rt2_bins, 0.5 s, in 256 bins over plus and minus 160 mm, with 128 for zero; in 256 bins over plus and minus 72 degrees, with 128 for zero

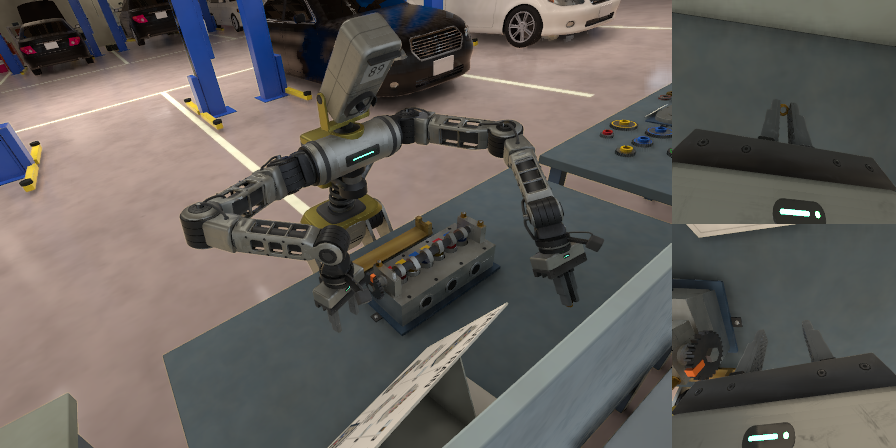R 421 -298 120, 0 0 -100, 27 -96 0, 50. L 665 153 70, 50 -6 -86, -12 -99 0, 12. Base. Camera 912 -536 758, -73 38 -57, 54 83 -14

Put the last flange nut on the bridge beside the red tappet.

0 128 128 128 128 128 128 140 72 64 155 128 128 117 255 128 128 128
